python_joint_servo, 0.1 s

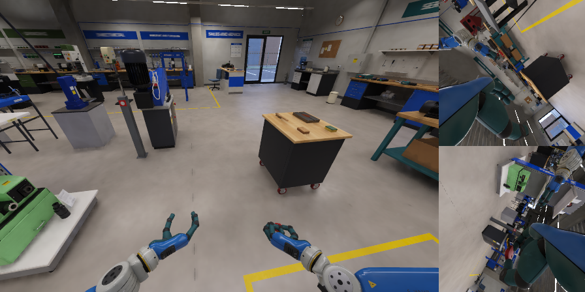R joints 39 84 -93 136 -59 -47 45, 451 -218 949, 93 -16 -34, 18 98 0, 11, tips 17 27 107, 18 64 108, 6 44 67. L joints -13 50 -31 135 -30 -11 -24, 451 132 990, 100 0 -9, 0 100 0, 59, tips 15 -10 125, 21 -84 126, 4 -84 125. Torso joints 676. Base. Head 0 32. Camera 142 -1 1488, 85 0 -53, 0 -100 0
right.servo_j([0.683, 1.469, -1.630, 2.376, -1.030, -0.816, 0.788])
right.gripper.move(0.011)
right.move_thumb(0.017, 0.027, 0.107)
right.move_index(0.018, 0.064, 0.108)
right.move_middle(0.006, 0.044, 0.067)
left.servo_j([-0.231, 0.880, -0.544, 2.350, -0.528, -0.197, -0.424])
left.gripper.move(0.059)
left.move_thumb(0.015, -0.010, 0.125)
left.move_index(0.021, -0.084, 0.126)
left.move_middle(0.004, -0.084, 0.125)
torso.move(0.676)
base.move(0.000, 0.000, 0.000)
head.move(0.001, 0.560)

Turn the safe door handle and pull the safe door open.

right.servo_j([0.682, 1.470, -1.630, 2.376, -1.032, -0.816, 0.790])
right.gripper.move(0.009)
right.move_thumb(0.016, 0.029, 0.106)
right.move_index(0.019, 0.060, 0.107)
left.servo_j([-0.231, 0.880, -0.545, 2.351, -0.528, -0.197, -0.424])
left.move_thumb(0.015, -0.009, 0.125)
base.move(0.060, 0.001, 0.001)
